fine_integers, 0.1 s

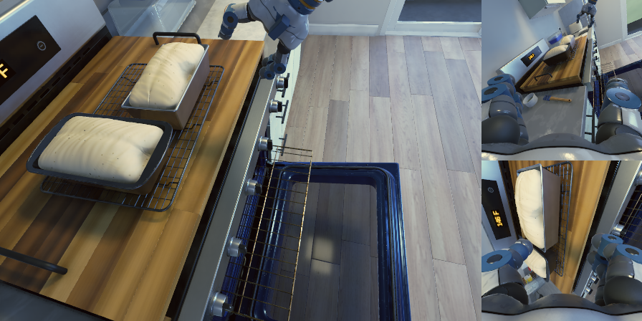R 442 -639 558, 70 1 -72, -72 -4 -70, 76, tips 0 -50 116, 15 48 117, -15 49 118. L 397 100 577, 35 -93 -7, -86 -29 -41, 115, tips 0 72 116, 15 -71 117, -15 -71 117. Camera 311 -215 827, 25 -53 -81, -96 -26 -12
44242,-63931,55755,-18085,17321,-7218,7633,0,-5050,11596,1491,4819,11750,-1509,4869,11766,39695,9960,57655,13514,-14474,17064,11460,0,7198,11557,1521,-7067,11728,-1519,-7067,11728

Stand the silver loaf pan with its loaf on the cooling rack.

42717,-64101,56823,-18108,17315,-7174,7801,0,-5122,11592,1491,4987,11726,-1509,4975,11756,39744,9950,57636,13521,-14473,17064,11460,0,7198,11557,1521,-7067,11728,-1519,-7067,11728
